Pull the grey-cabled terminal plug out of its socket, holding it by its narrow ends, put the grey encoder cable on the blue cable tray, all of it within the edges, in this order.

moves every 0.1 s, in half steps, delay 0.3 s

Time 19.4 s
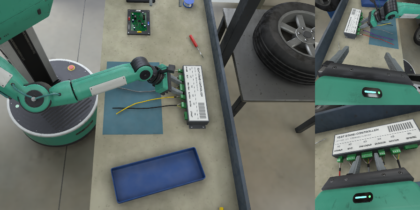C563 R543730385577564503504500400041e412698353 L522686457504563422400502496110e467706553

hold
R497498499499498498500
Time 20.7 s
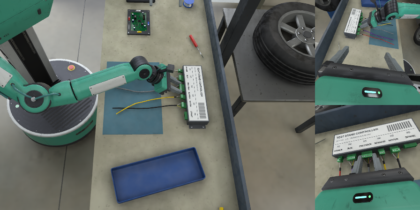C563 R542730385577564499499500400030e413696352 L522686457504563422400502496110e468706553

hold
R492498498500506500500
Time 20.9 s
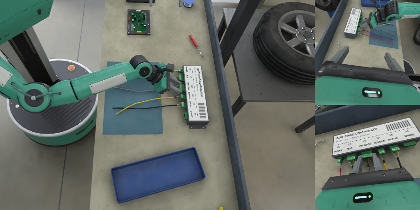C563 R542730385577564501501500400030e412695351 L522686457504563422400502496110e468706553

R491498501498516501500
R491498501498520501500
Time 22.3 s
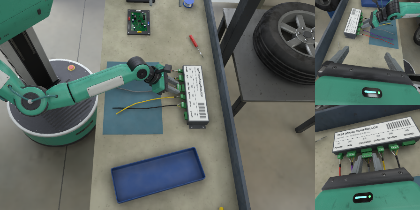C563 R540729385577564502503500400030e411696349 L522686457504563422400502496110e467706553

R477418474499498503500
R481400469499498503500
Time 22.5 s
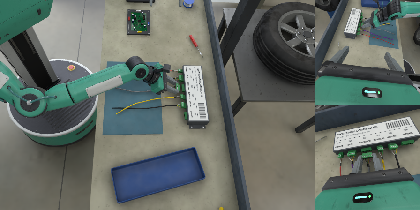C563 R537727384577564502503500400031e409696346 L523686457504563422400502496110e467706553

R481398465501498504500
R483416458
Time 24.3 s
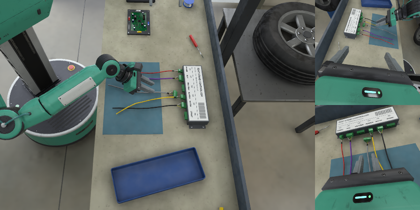C563 R512724380576564500500500400024e393703331 L522686457504563422400502496110e467706553

hold
R493512500499500498500
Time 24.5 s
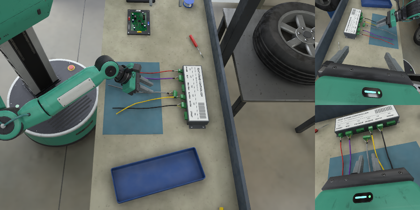C563 R512725380576564500500500400024e393703331 L522686457504563422400502496110e467706553

R488528501
R488532501
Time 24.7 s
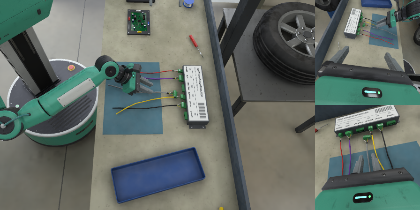C563 R512725380576565500500500400024e393703331 L522686457504563422400502496110e467706553

R493524500
R497514499
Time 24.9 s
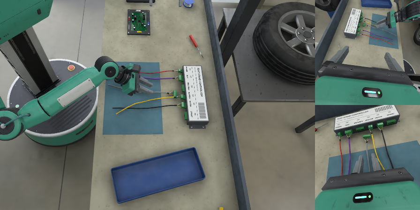C563 R511728381577564500500500400024e391705331 L522686457504563422400502496110e467706553

hold
hold
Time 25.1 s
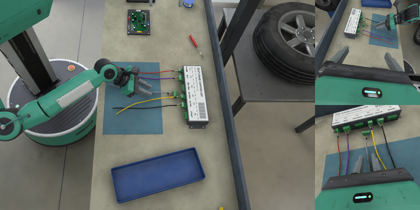C563 R511731381577564500500500400024e390706331 L522686457504563422400502496110e467706553

R497496499500500500476
hold
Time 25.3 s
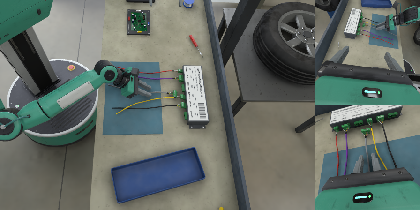C563 R511732381577564500500500400024e390707332 L522686457504563422400502496110e467706553

hold
hold
hold
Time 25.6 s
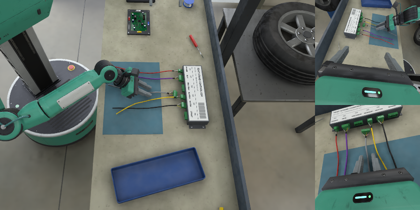C563 R511732380577564500500500400014e390707332 L522686457504563422400502496110e467706553

hold
R496480501
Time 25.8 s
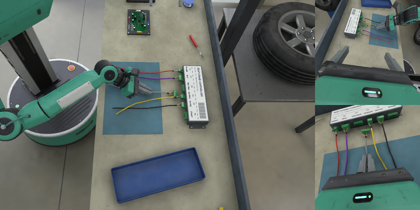C563 R511732380577564500500500400004e390707332 L522686457504563422400502496110e467706553

R493458500
R492434496
R492422491e512458479
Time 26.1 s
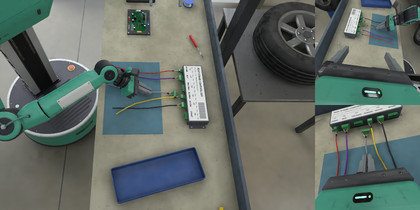C563 R511732380577564500500500400004e390706331 L522686457504563422400502496110e467706553

R496410476500498500500
R499406460501496502500
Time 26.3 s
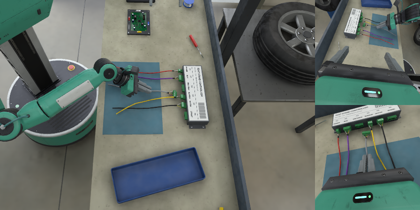C563 R510726380577564500500500400004e391704330 L522686457504563422400502496110e467706553

R502412440499496503500
R507422425499494503500
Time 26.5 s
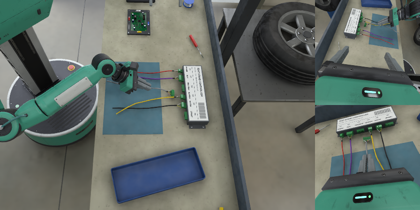C563 R510717379577564500501500400004e392698327 L522686457504563422400502496110e467706553

R511444410499494503500
R515464402501492502500
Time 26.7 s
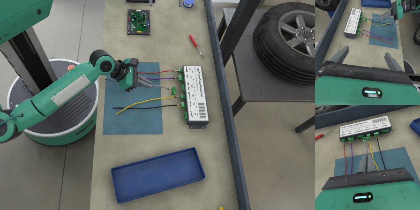C563 R510708374576565502502500400004e392692323 L522686457504563422400502496110e467706553

R519482394500492500500
R521494393500492500500
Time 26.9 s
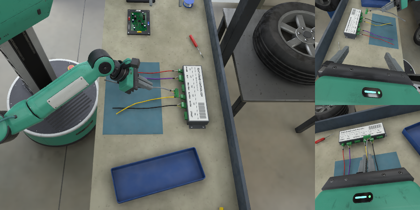C563 R511700366575566503504500400004e391687319 L522686457504563422400502496110e467706553

R521498393500492500500
R523500392500492500500
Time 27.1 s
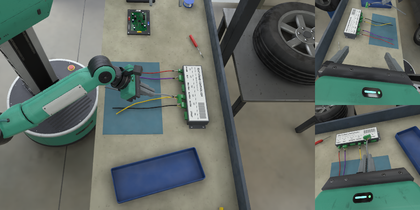C563 R513697355575566506507500400004e389684317 L522686457504563422400502496110e467706553

R523500392500494500500
R523500392498494501500
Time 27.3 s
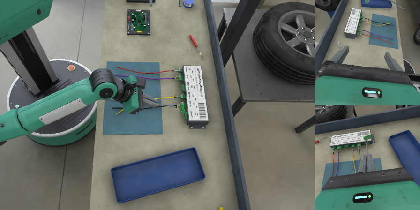C563 R516697343574567508510500401004e387682315 L522686457504563422400502496110e467706553

R521500393498492501500
R521498393498492501500
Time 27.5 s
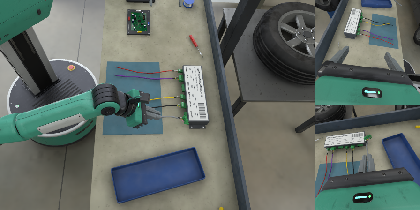C563 R518698332574567510513500401004e388681315 L522686457504563422400502496110e467706553

R520500399498492501500
R518498410498494501500
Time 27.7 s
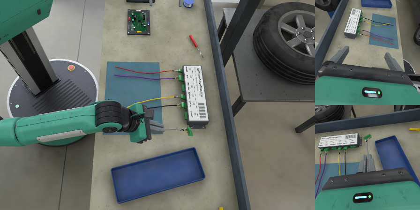C563 R521698320573567512516500401004e390678316 L522686457504563422400502496110e467706553

R512498433500496500500
R508498455
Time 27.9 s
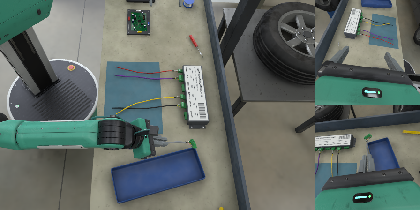C563 R523698309572568514519500402004e394675318 L522686457504563422400502496110e467706553

R502498479
R498496494497500499500
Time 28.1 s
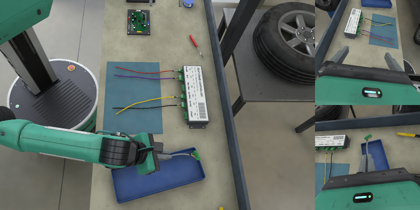C563 R525698300571568516522501402004e399671321 L522686457504563422400502496110e467706553

hold
R496498501
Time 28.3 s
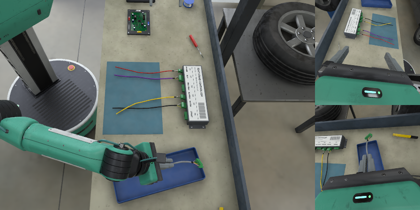C563 R526698296571568517522501402004e401670323 L522686457504563422400502496110e467706553

hold
hold
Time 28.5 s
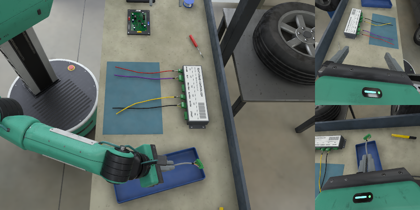C563 R526698296572568516522500402004e401670323 L522686457504563422400502496110e467706553

hold
R495498503
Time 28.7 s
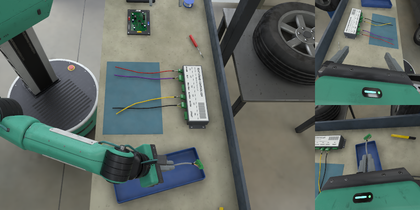C563 R526698296571568516522500402004e401670323 L522686457504563422400502496110e467706553

hold
hold
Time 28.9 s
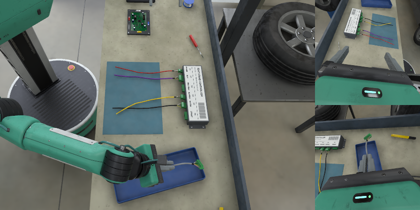C563 R526698296571568516522500402004e401670323 L522686457504563422400502496110e467706553

hold
hold
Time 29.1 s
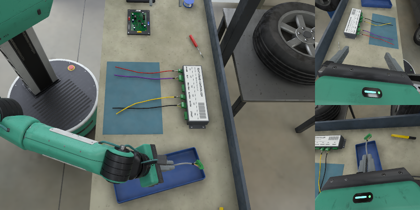C563 R526698296571568516522500402004e401670322 L522686457504563422400502496110e467706553

R496514501
R496534501501500497500
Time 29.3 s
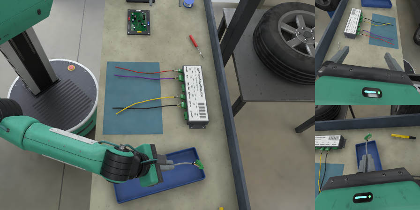C563 R526698296571568516522500402004e401670322 L522686457504563422400502496110e467706553

R494556499501500494500
R496568498503500493500
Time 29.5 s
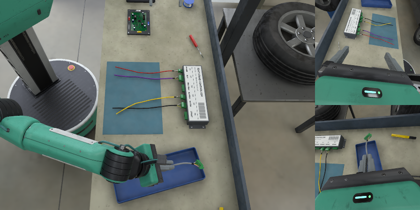C563 R526699296571568516522500402004e401670323 L522686457504563422400502496110e467706553

R496576498503500493500
R497574499501502494500
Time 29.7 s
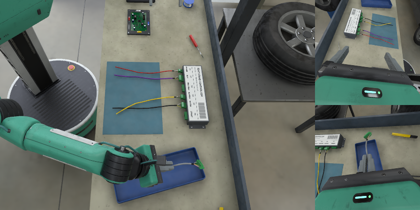C563 R526703296572567516522500402004e400674323 L522686457504563422400502496110e467706553

R496566501501502494500
R496556501501500494500
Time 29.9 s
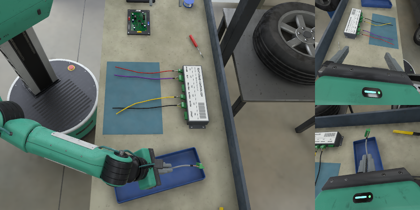C563 R526712295574565517522500403004e400678324 L522686457504563422400502496110e467706553

R496544501501500494500
R496534501
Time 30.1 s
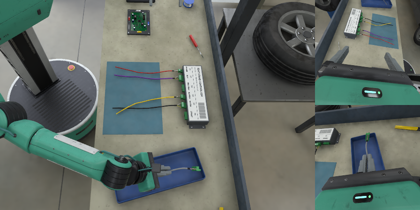C563 R526720295575564517522500402004e400682326 L522686457504563422400502496110e467706553

R496526501
R496518501
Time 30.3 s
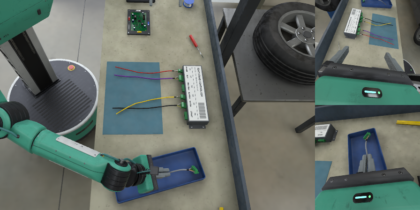C563 R526726295576562517522500402004e400685327 L522686457504563422400502496110e467706553

hold
hold
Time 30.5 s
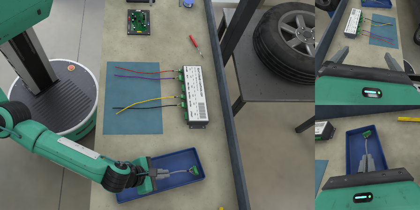C563 R526729295577562517522500402004e401686328 L522686457504563422400502496110e467706553

hold
hold
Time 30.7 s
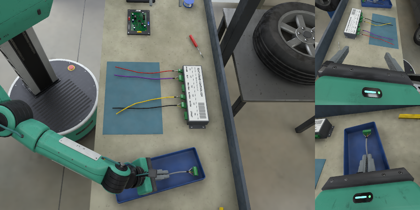C563 R526731295577562517522500402004e402686329 L522686457504563422400502496110e467706553

hold
hold
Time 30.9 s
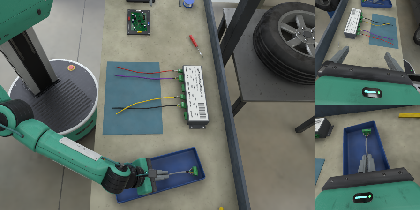C563 R526731295577562517522500402004e402686329 L522686457504563422400502496110e467706553

hold
R497494502500500500516
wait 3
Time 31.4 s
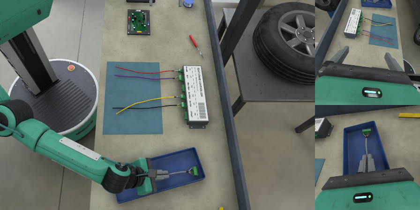C563 R526731295577562517522500402006e402686329 L522686457504563422400502496110e467706553

R493488500
R490470500
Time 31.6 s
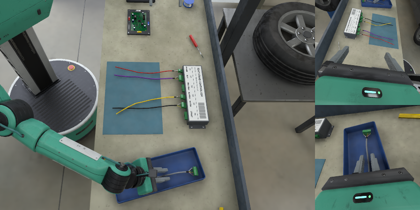C563 R526731295577562517522500402020e402685329 L522686457504563422400502496110e467706553

R482448498
R471426496
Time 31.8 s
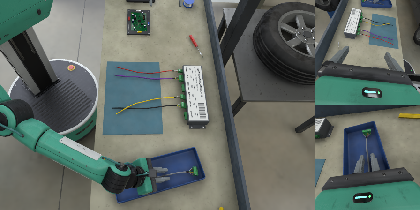C563 R526730295577562517522500402020e401686328 L522686457504563422400502496110e467706553

R457412491499500503540
R446406489499500506540
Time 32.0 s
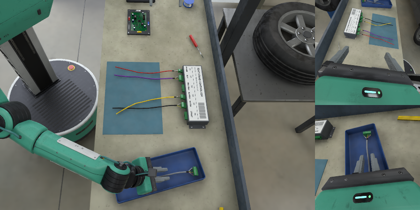C563 R525725295577562517522500402020e398685325 L522686457504563422400502496110e467706553

R442410489499500506540
R442414489499498506526e457476462
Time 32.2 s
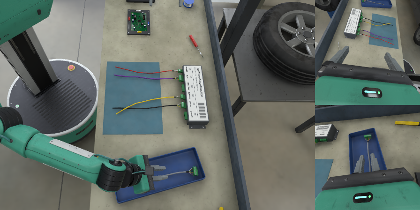C563 R521716294576563516521500402032e392684319 L522686457504563422400502496110e467706553

R450428491499498506500
R464448493
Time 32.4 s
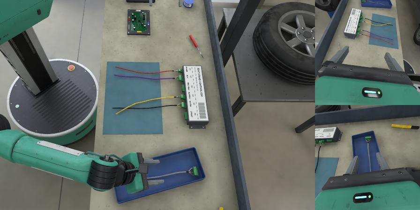C563 R515707293575564516521500402072e386681313 L522686457504563422400502496110e467706553

R478468496501500502500
hold
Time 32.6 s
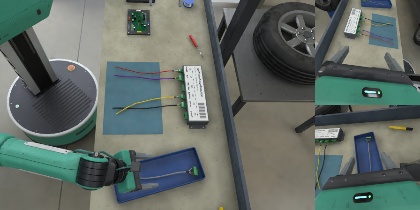C563 R510699292574566516521499402080e381679310 L522686457504563422400502496110e467707553

hold
R498498501
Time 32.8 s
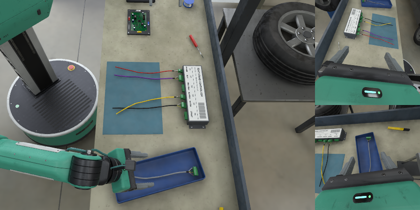C563 R507695291573566516521500402080e380677308 L522686457504563422400502496110e467707553

hold
hold
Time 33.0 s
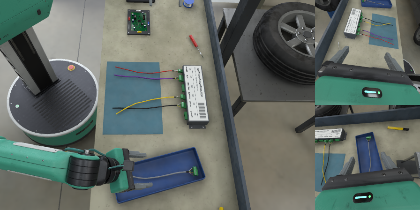C563 R507695291573567516521500402080e379677308 L522686457504563422400502496110e467707553

hold
hold
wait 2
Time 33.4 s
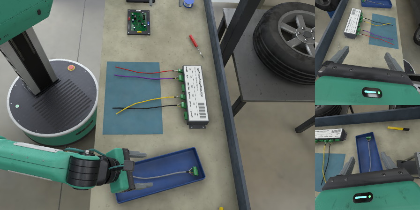C563 R507695291573566516522500402080e379677308 L522686457504563422400502496110e467707553

hold
R497498499
hold
hold
R498498501
hold
R497498499
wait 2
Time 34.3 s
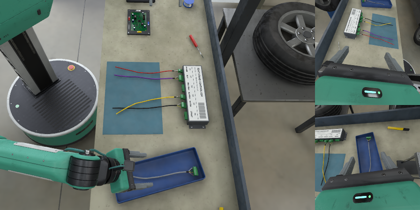C563 R507695291573566516522500402080e380677308 L522686457504563422400502496110e467707553

hold
hold
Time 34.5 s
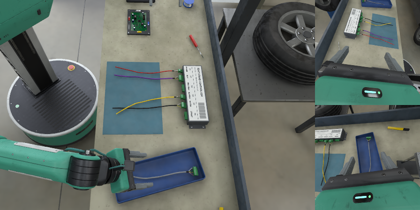C563 R507695291573566516522500402080e380677308 L522686457504563422400502496110e467707553

hold
hold
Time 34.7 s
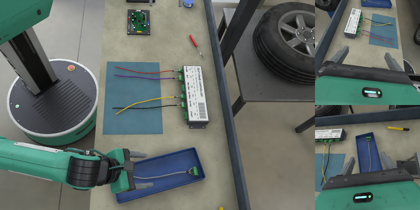C563 R507695291573566516521500402080e380677308 L522686457504563422400502496110e467707553

done
